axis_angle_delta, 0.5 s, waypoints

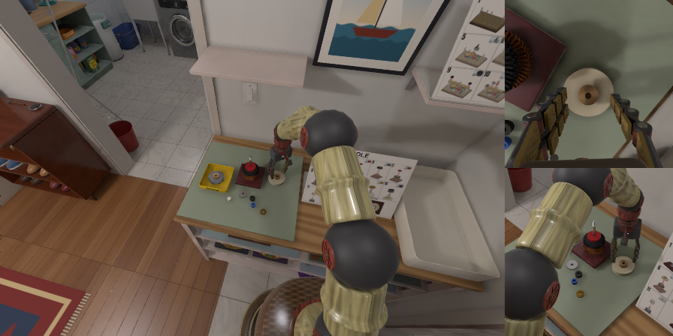R 689 89 905, 0 0 -100, 40 -92 0, 63. Camera 55 196 1769, 60 2 -80, 4 -100 0

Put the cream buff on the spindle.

position: 0.1 0.0 -2.8; rotation: 0.47 -0.87 -0.10 0.1; gripper: 4.7
